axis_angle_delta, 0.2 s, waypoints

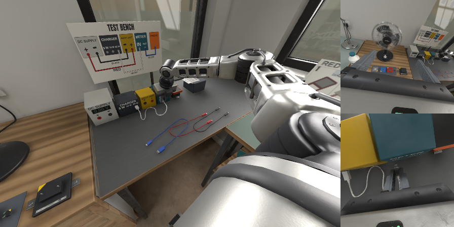R 555 -358 53, 35 -5 -94, -13 -99 0, 12. L 209 368 437, 92 -26 -29, -27 -96 2, 110. Base. Head -39 41. Camera 106 -53 422, 59 -47 -66, -63 -78 0

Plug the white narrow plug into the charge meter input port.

right position: 0.2 -0.1 0.0; gripper: 0.0
base: 0.0 0.0 0.0
head: 0.1 -0.1
